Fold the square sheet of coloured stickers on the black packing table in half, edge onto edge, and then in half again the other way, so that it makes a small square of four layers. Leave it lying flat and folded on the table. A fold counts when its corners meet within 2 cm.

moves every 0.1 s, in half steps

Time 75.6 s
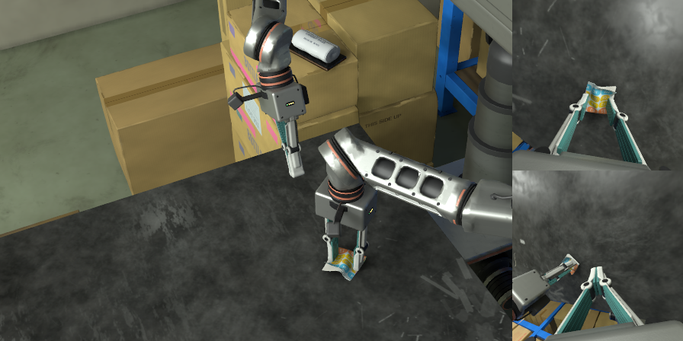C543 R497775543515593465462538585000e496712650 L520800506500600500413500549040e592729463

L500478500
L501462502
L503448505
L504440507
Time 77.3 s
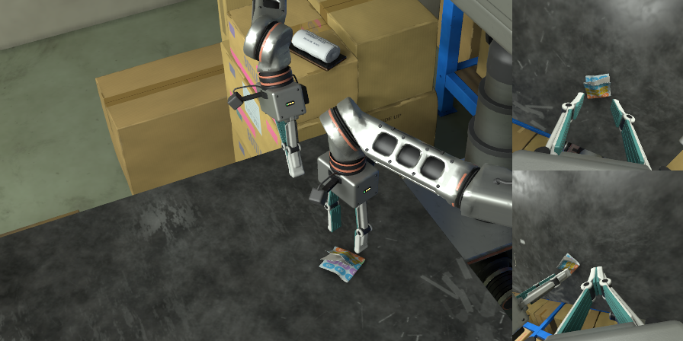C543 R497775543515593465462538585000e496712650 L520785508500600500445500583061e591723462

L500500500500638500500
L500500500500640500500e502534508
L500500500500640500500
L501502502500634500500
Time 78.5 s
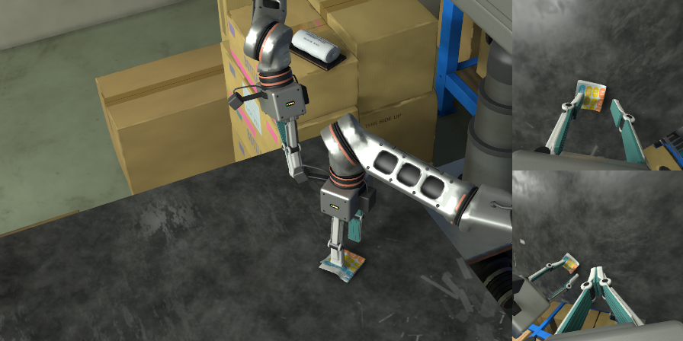C543 R497775543515593465462538585000e496712650 L520795508499600498551502586061e593738467

L493534488
L495528491
L495522496
L496516497
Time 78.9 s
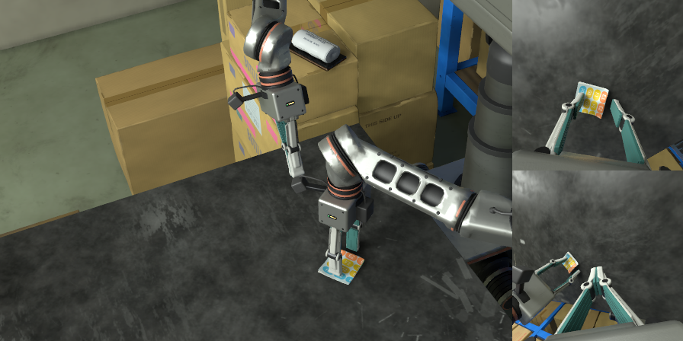C543 R497775543515593465462538585000e496712650 L519800507499600498551502586061e593741468

L499512498
hold
hold
hold
L501502497512500493500
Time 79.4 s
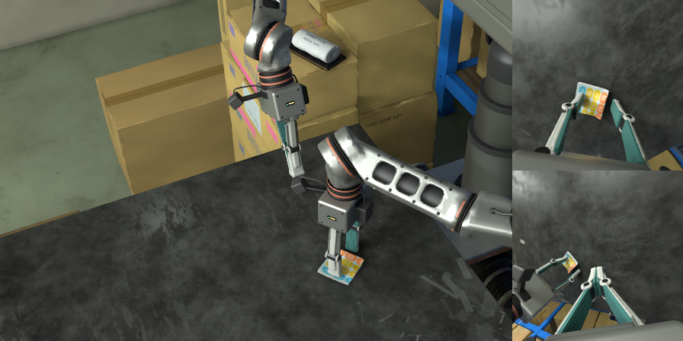C543 R497775543515593465462538585000e496712650 L519800507499600499551502586061e593742468

L500496496524500485500
L499492494534500479500
L497490495539500476500
L496490493540500478500
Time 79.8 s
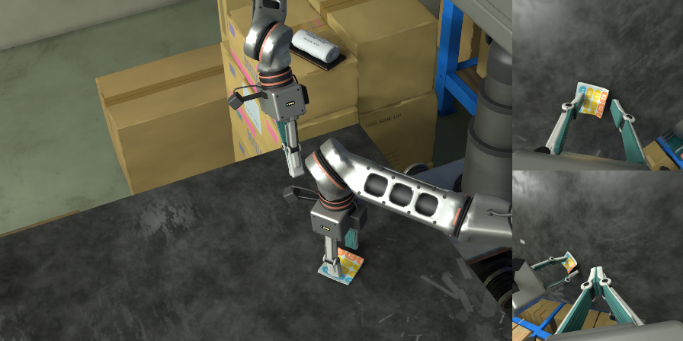C543 R497775543515593465462538585000e496712650 L518799506508599513550484585061e592740468

L496492493537500480491
L496496493528500485500
L496500493518500490484
L495502491
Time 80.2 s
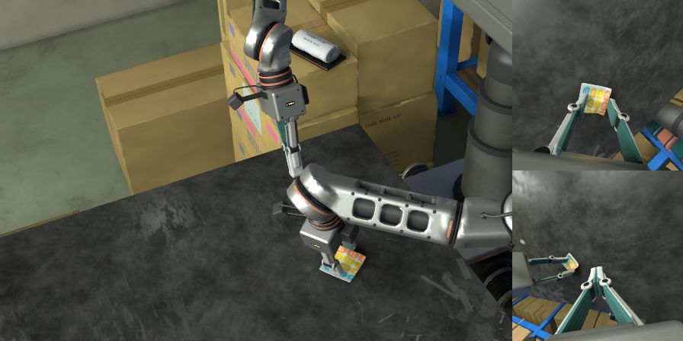C543 R497775543515593465462538585000e496712650 L518798505518594529548466581045e589739469

L495504491502500499500
L499506494489500506500
L502510499477500512500
L505512504465500519500
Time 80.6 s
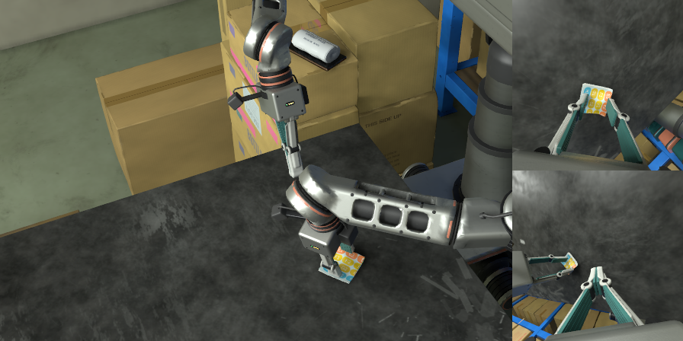C543 R497775543515593465462538585000e496712650 L517798504516595526549470582044e589739469

L506514506461500521500
L504514507462500523500
L503516505468500520500
L502514504476500515500
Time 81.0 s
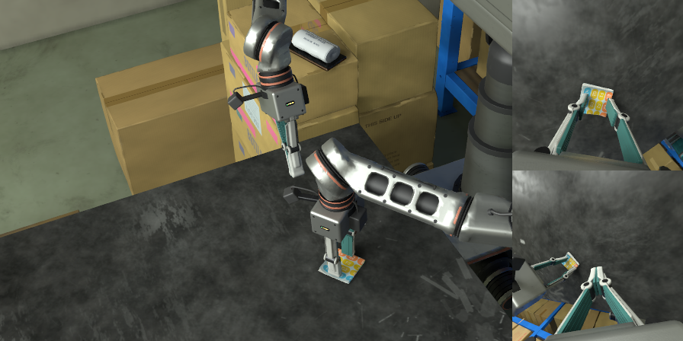C543 R497775543515593465462538585000e496712650 L518800505503600506551493586044e592740468

L502512499
hold
L501510497
hold
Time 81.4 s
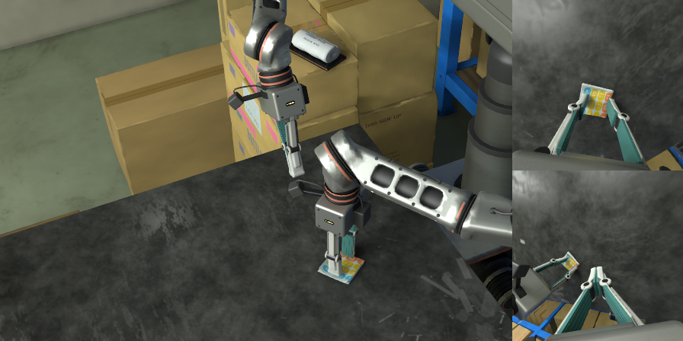C543 R497775543515593465462538585000e496712650 L518800505499600500551500586044e593741467

hold
L503510501
L503510501499500498494
L504508503
L503508501501500497500
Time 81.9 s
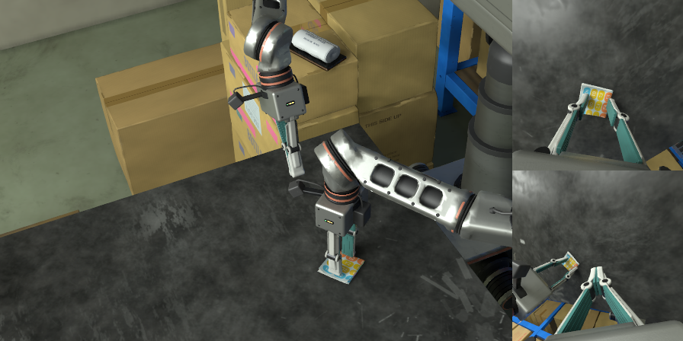C543 R497775543515593465462538585000e496712650 L518800505500600500551500586040e593740467

hold
hold
L502510499502500499500
hold
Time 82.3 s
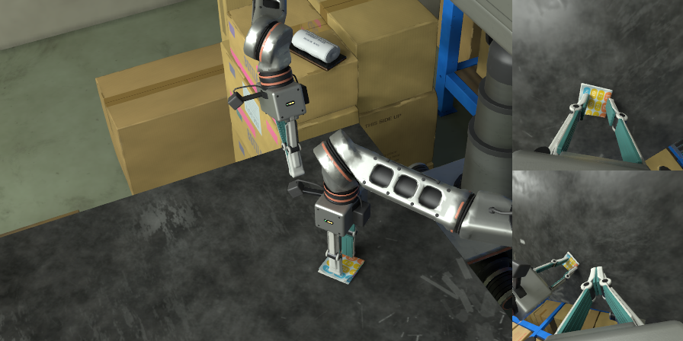C543 R497775543515593465462538585000e496712650 L518800506500600501551499586040e593740467

hold
hold
L503500501
L503488501498500501500e500498500
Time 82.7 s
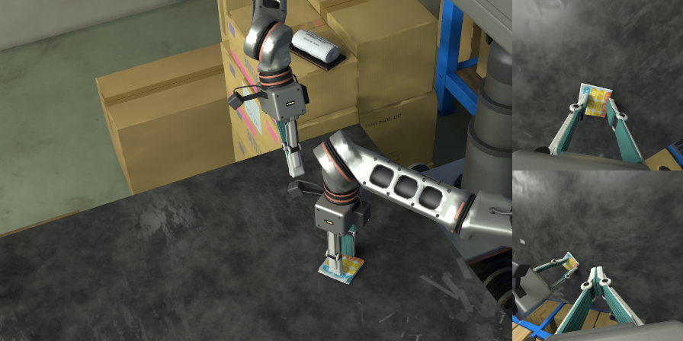C543 R497775543515593465462538585000e496712650 L518800506501600501551499586039e593740467

L505476504e499492498
L507464510496500502490
L508462514
L509466516496500502484
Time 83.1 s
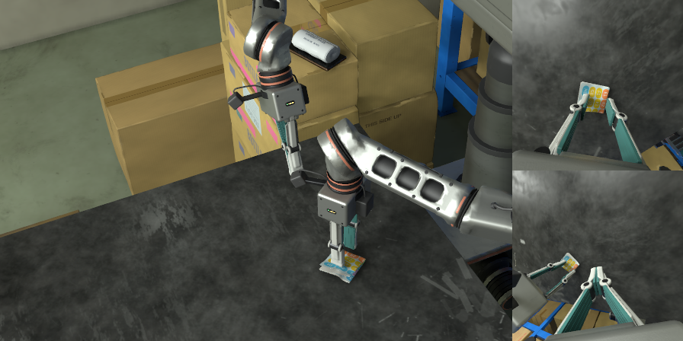C543 R497775543515593465462538585000e496712650 L519794507499600500551501586033e593738467

L509478516496500500500
L509488513495500503500
L507498512
L505504509496500502500
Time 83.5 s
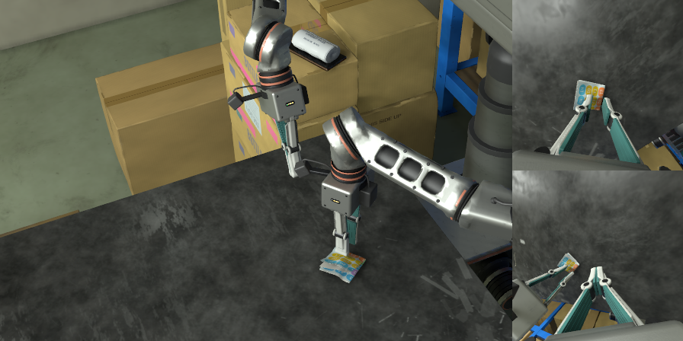C543 R497775543515593465462538585000e496712650 L520792509498600497551504586023e592737466

L502506504
hold
hold
hold
L503514501
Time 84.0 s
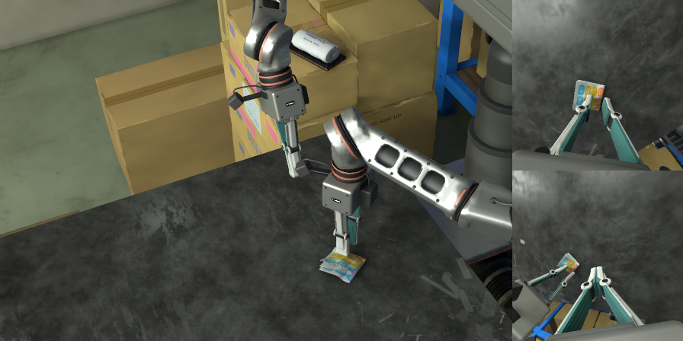C543 R497775543515593465462538585000e496712650 L520793509498600496551504586023e592737466

L505528502
L504536500
L502538499500502500500
L499534498
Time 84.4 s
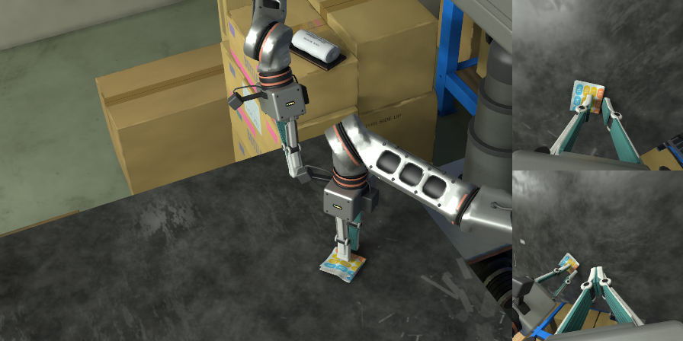C543 R497775543515593465462538585000e496712650 L521798509498600496551504586023e593740467

L499532498
L499520498
hold
L501514502
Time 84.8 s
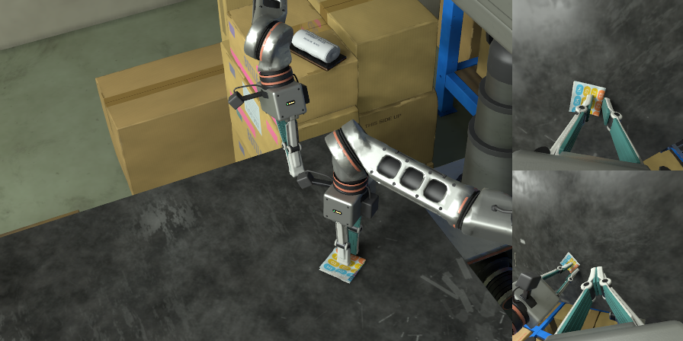C543 R497775543515593465462538585000e496712650 L521800509498600497552504585023e594741468

L502514504500500500494
hold
L502514504500500500494
hold
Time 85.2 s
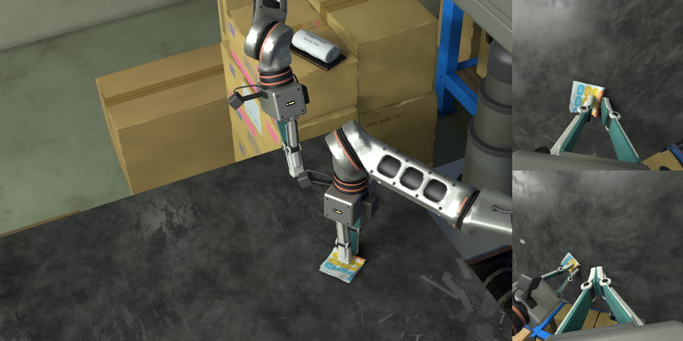C543 R497775544515593465462538585000e496712650 L521800510498600496552504585018e594741468

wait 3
L500514500
hold
hold
L500504500
L500494500
L501482502
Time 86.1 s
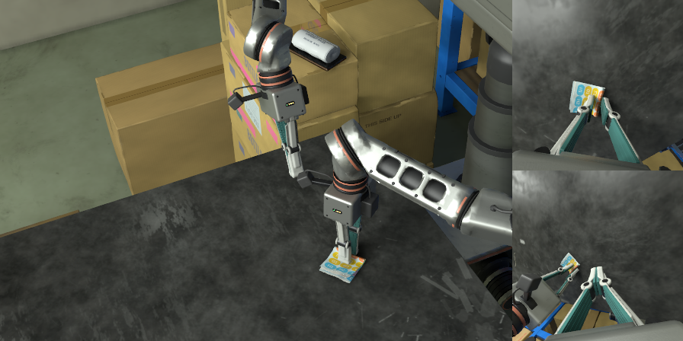C543 R497775543515593466462538585000e496712650 L521800510498600496552504585017e594741467

L501468502502500499500
L502456504504500498500
L501454502e493478492
L503468501504500498500
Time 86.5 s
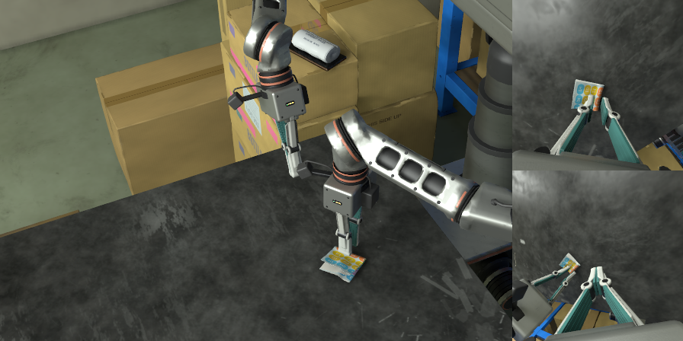C543 R497775543515593465462538585000e496712650 L521793510498600498552503585017e593737466

hold
L502494499
L500498500
hold
hold
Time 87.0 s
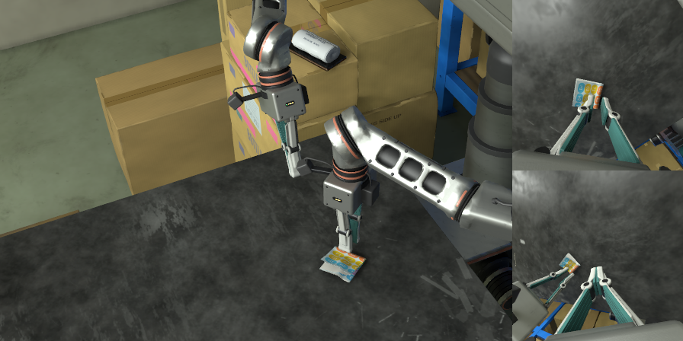C543 R497775543515593465462538585000e496712650 L522792510499600499552502585017e593737466

L493518504498500501500
L488534507495500503500
L489544506
L492542502
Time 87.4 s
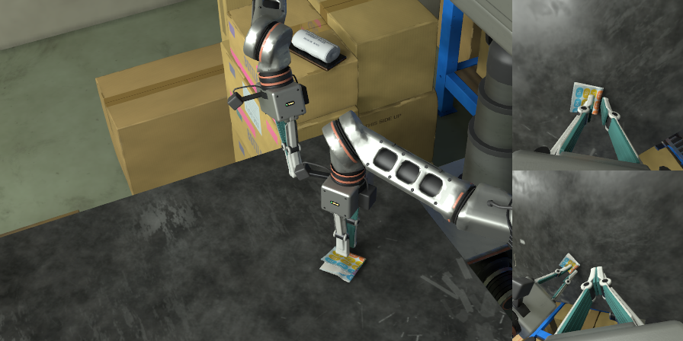C543 R497775543515593465462538585000e496712650 L520797511498600497552504585017e592739467

L497536499
L500530500
hold
hold
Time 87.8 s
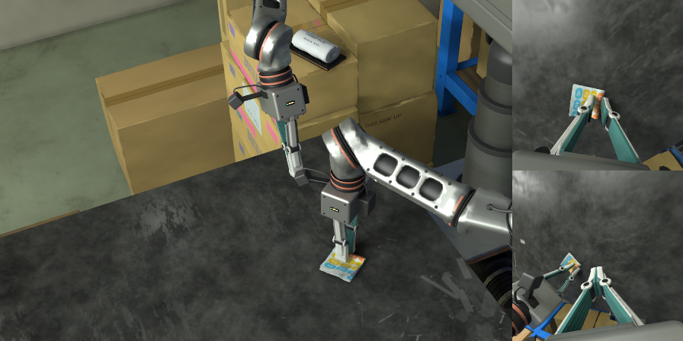C543 R497775543515593465462538585000e496712650 L520800511497600496552504585017e592742469

L501510502
L502510504500500500495
hold
hold
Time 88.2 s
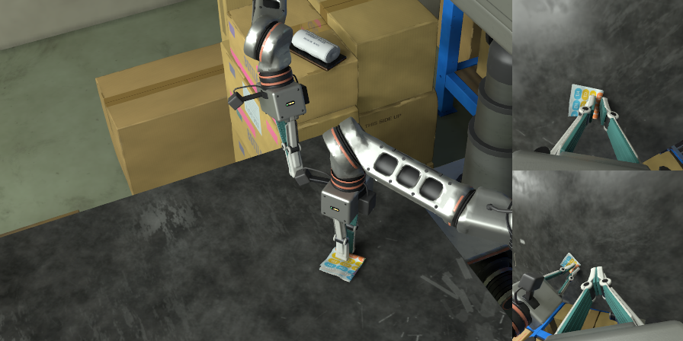C543 R497775543515593465462538585000e496712650 L520800511497600496552505585012e592742469

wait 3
L503512501
hold
hold
L503504501
L503494501
L502480499
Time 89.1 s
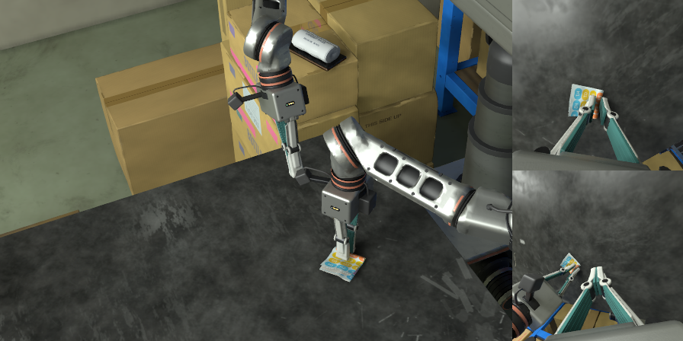C543 R497775543515593466462538585000e496712650 L520800512497600496552505585012e592742468

L502468499500500500511
L499460498
L499462498
L499474498
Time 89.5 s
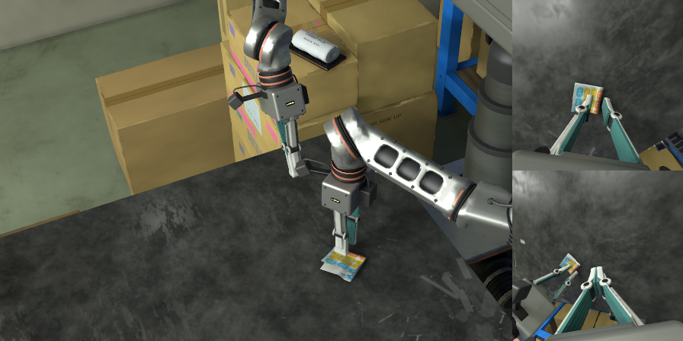C543 R497775543515593465462538585000e496712650 L520794511497600496552505585023e592738467

hold
hold
hold
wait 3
L503514501
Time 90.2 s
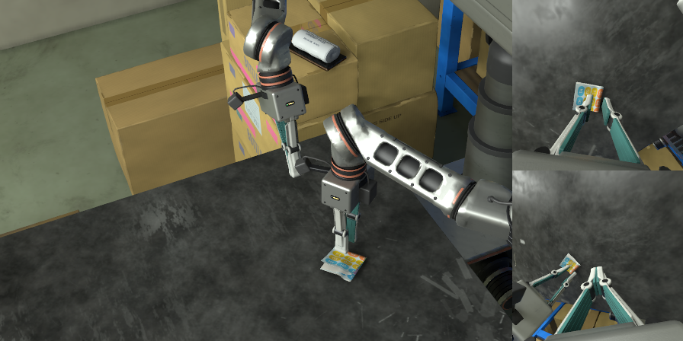C543 R497775543515593465462538585000e496712650 L520793511497600496552505585023e591737467

L504528500e508522507
L506538499e509530509
L504540498
L501538497
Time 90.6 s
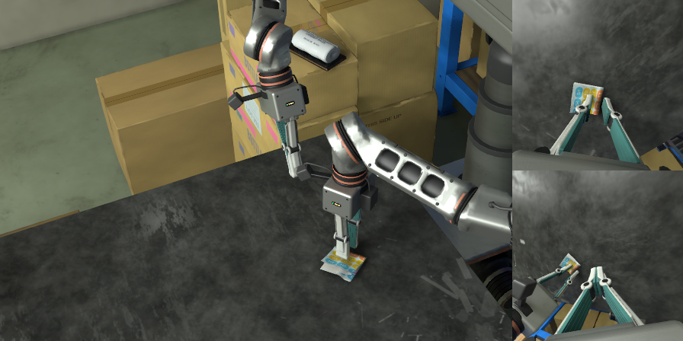C543 R497775543515593465462538585000e496712650 L521798511498600496552504585023e593741468

L499532498
hold
hold
L501516502
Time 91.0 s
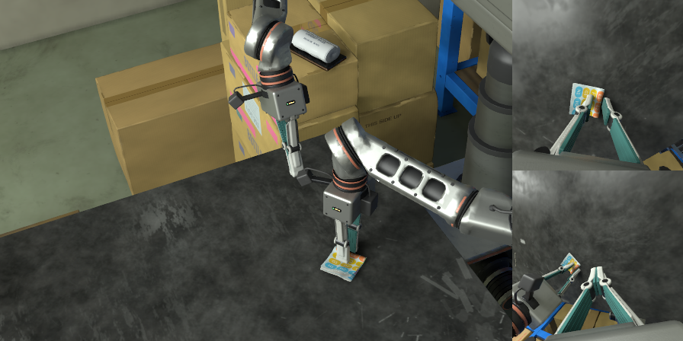C543 R497774543515593465462538585000e496712650 L521800511497600496552504585023e593742468

L502516504498498501496
L503516505
L504516507500498500491
hold
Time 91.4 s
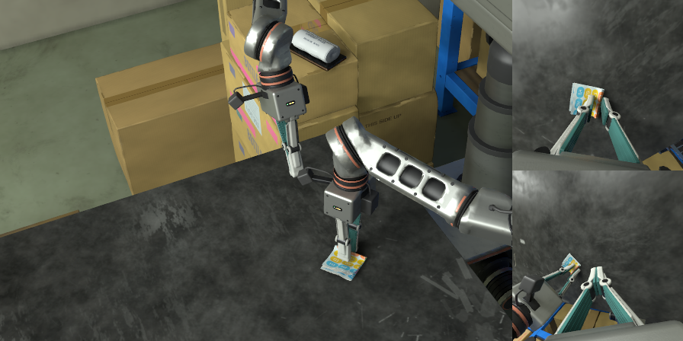C543 R497775543515593465462538585000e496713650 L521800512497600496552505586015e593742468

L501516502500500500500
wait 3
L501514502
hold
hold
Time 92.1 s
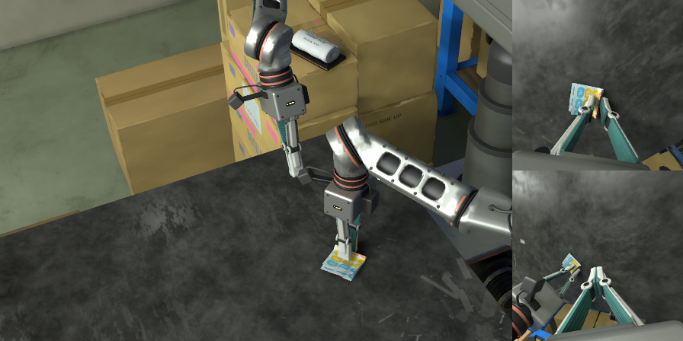C543 R497775543515593465462538585000e496713650 L521800512497600496552505586014e593742468

L500504500
L500494500
L500480500502500499500
L502466499504500498500
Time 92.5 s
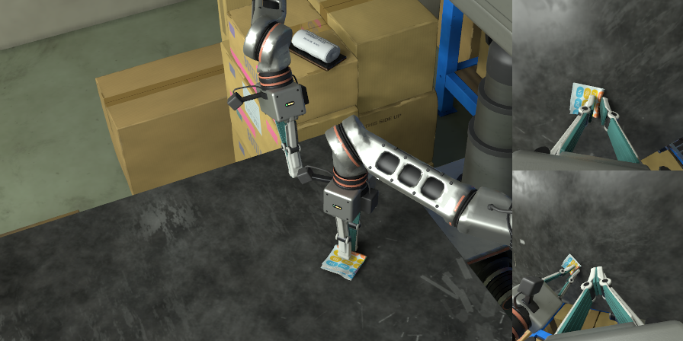C543 R497775543515593466462538585000e496713650 L521799512498600496552504585014e593741468

L502454499
L500452500504500498500
L501466502503500496500
L500480500
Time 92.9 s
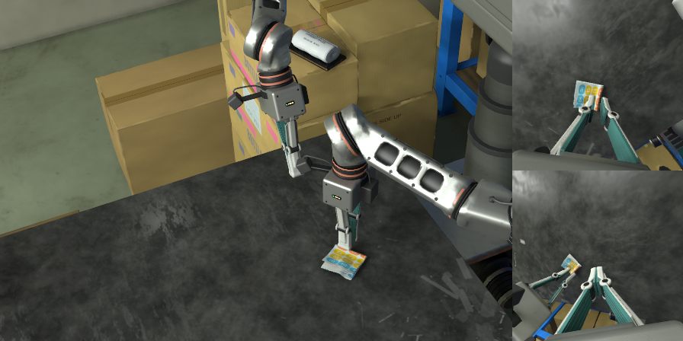C543 R497775543515593465462538585000e496712650 L521792512499600498552502586014e592737466

hold
hold
hold
hold
L497504499501500502518
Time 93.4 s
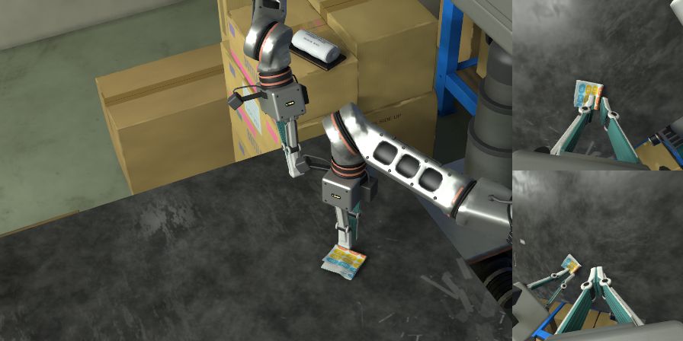C543 R497775543515593465462538585000e496712650 L521792512499600498552502586014e591736466

L495508498499500503524
L491514496
L490520494496500502500
L492524493
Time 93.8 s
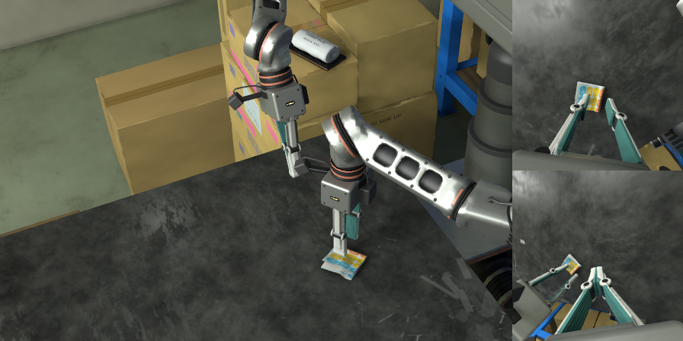C543 R497775543515593465462538585000e496712650 L520793511498600498552503586038e591737467

L494528494
L498530496
L499530498e506524511
L500528500
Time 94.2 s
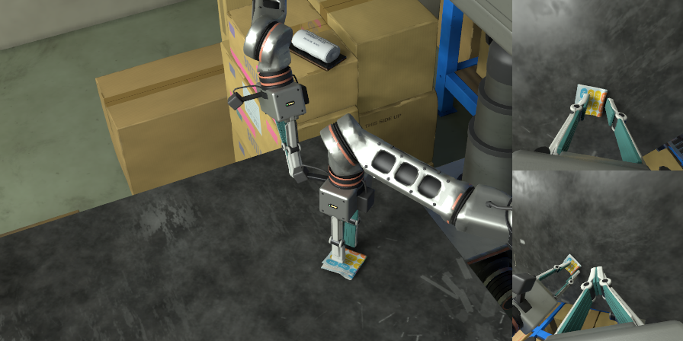C543 R497775543515593465462538585000e496712650 L519798510498600497552504586038e592740468

L500526500
L500520500
L500516500
hold
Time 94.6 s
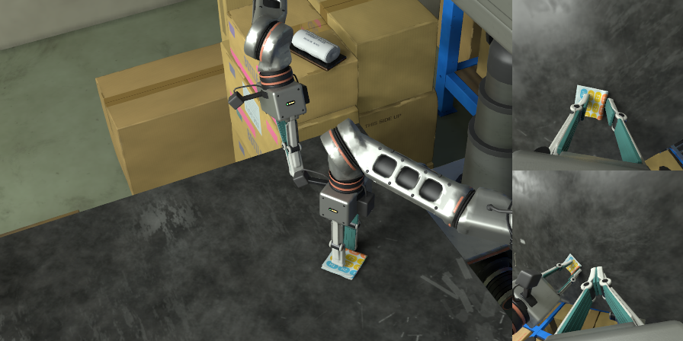C543 R497774543515593465462538585000e496712650 L519800510498600497552503586038e592742469

hold
hold
L501516502
L502516504498500501496
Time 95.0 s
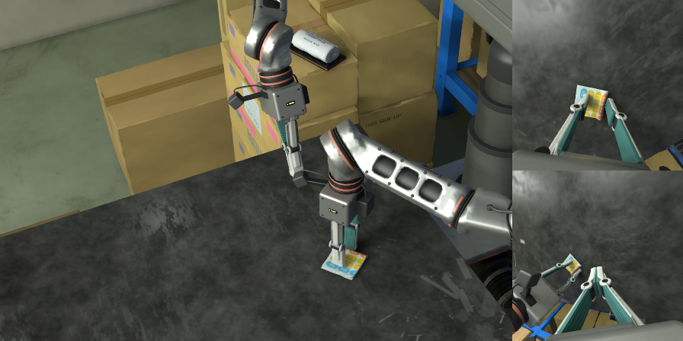C543 R497775543515593465462538585000e496712650 L519800510498600497552503586038e592742469

L503516505
L503516505498500501492
hold
L501516502498500501497
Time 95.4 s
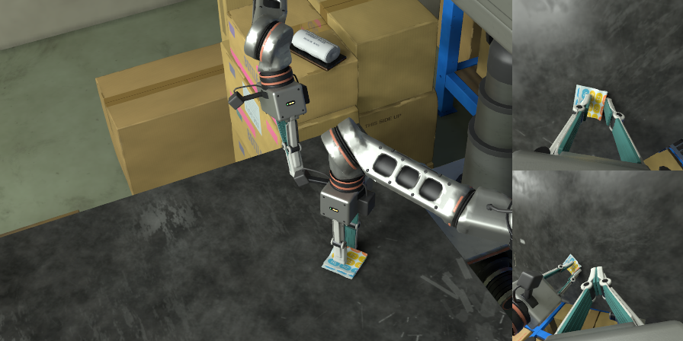C543 R497775543515593465462538585000e496712650 L520800511498600497552503585030e592742469

hold
hold
hold
L499506498
L499494498
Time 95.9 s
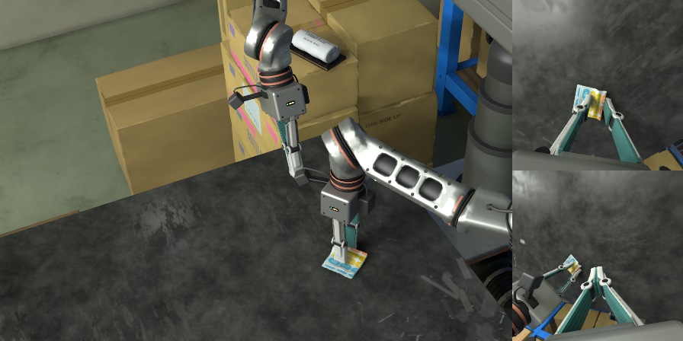C543 R497775543515593465462538585000e496712650 L520800511498600497552504585028e592742469

L499480498500500500500
L499466498502500499500
L500452500
L501452502504500498500
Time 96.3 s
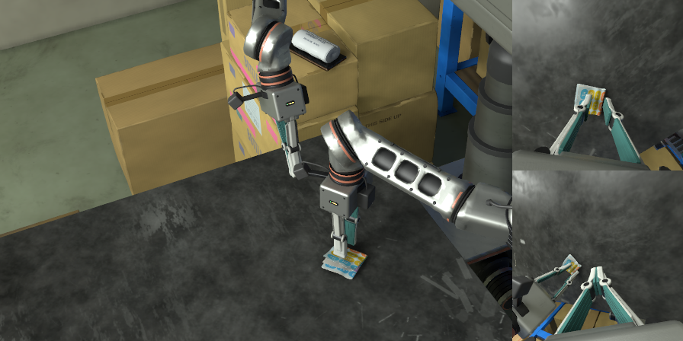C543 R497775543515593465462538585000e496712650 L520795511498600498552503585028e591739468

L501466502
L501480502502498499503
hold
L500498500500500500500
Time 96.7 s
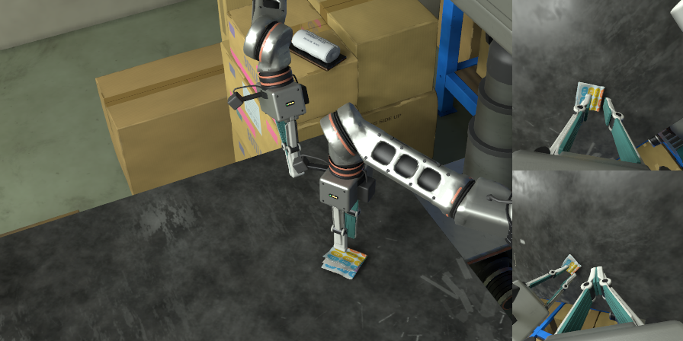C543 R497775543515593465462538585000e496712650 L520791512499600499551502586031e591736467

hold
hold
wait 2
L507500501502500499500
L514500504504492498500
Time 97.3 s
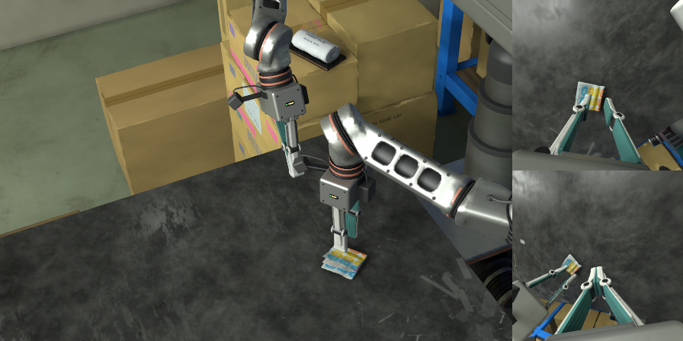C543 R497775543515593465462538585000e496712650 L520791512499600499552501586031e591736467

L515500503504456498500
L508500502502414499500e502486492
L503500501500382500500
L500500500500368500500
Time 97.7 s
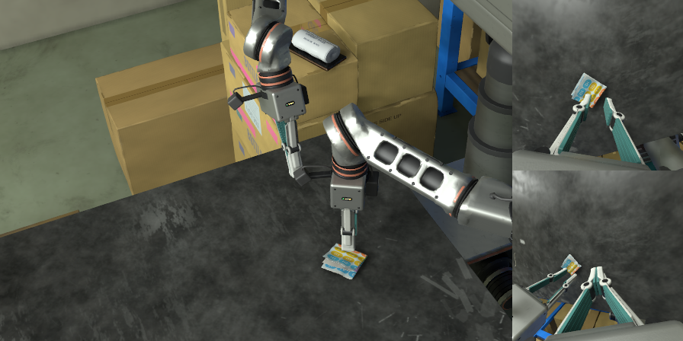C543 R497775543515593465462538585000e496712650 L522791512500600500508500600030e591734465

L502500499500364500500
L502500499502362499500e499470489
L500500500502362499500
L500502500500368500500
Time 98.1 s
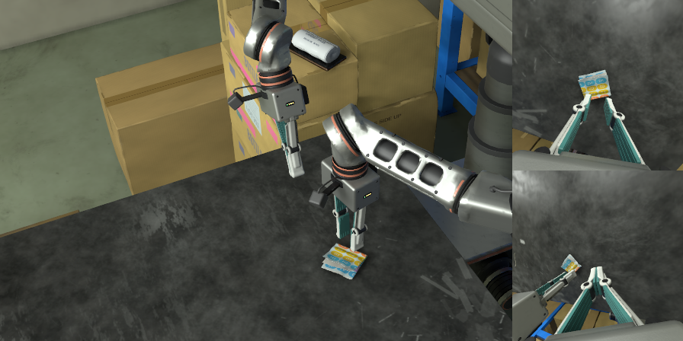C543 R497775543515593466462538585000e496712650 L522791512500600500436500576031e591729464

L500514500500404500500
L500530500e504512503
L500538500
L499536498
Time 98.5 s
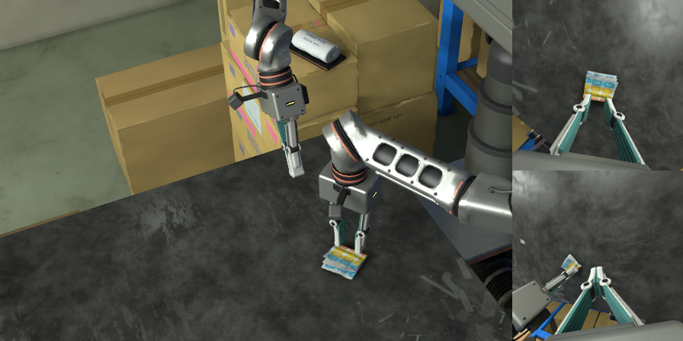C543 R497775543515593465462538585000e496712650 L522796512500600500415500552031e591728464

L498528496
L498522496
L497516495
L498514496500500500497
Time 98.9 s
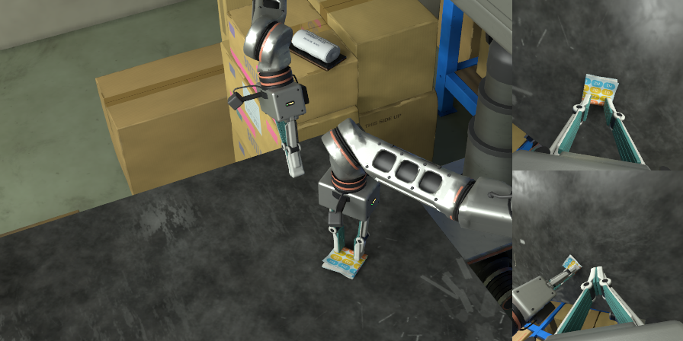C543 R497775543515593465462538585000e496712650 L521799511500600500415500552031e591731464

L498514496500498500496
L499516498500498500508
L499518498
L499518498
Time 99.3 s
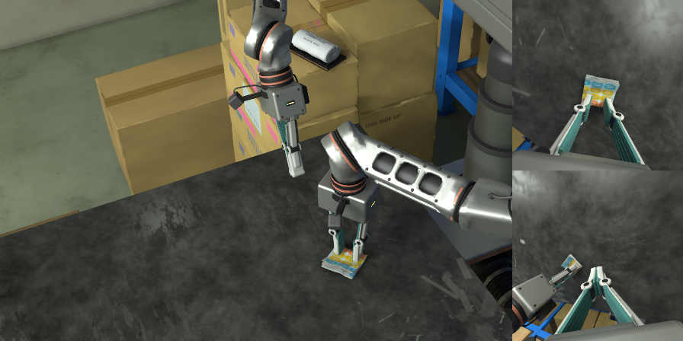C543 R497775543515593465462538585000e496712650 L521800511500600500414500551028e591732465

hold
L501518497
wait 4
L501506497
L502494499
